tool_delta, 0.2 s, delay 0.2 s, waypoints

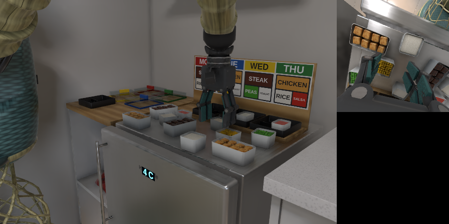R 136 229 741, 1 100 1, -73 0 69, 66. Base. Camera 315, 0 27 96, 100 1 0

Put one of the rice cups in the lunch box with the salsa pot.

R537521506500501507500 B500500500
